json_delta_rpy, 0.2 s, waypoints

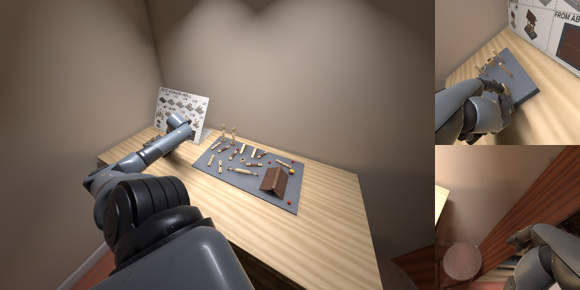R 538 -275 1140, 0 0 -100, 100 0 0, 96, tips 17 -13 122, 29 106 123, 6 107 125, -18 107 121. L 196 751 851, 7 -12 -99, 51 -85 14, 0, tips 35 -77 94, 31 -121 116, 6 -40 64, -13 -37 59. Base. Head 60 39. Camera 91 76 1399, 39 67 -63, 87 -50 0

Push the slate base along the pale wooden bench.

{"right": {"position": {"x": 1.7, "y": -0.9, "z": -1.1}, "rotation": {"roll": 0.1, "pitch": 0.1, "yaw": 0.0}}, "left": {"position": {"x": 24.5, "y": -25.7, "z": -0.2}, "rotation": {"roll": -0.5, "pitch": -0.3, "yaw": -0.9}, "thumb": {"thumb_x": 0.2, "thumb_y": 0.1, "thumb_z": 0.3}, "index": {"index_x": -3.0, "index_y": 25.0, "index_z": 9.0}, "middle": {"middle_x": 0.0, "middle_y": 0.2, "middle_z": -0.1}, "ring": {"ring_x": 0.2, "ring_y": 0.1, "ring_z": -0.2}}}
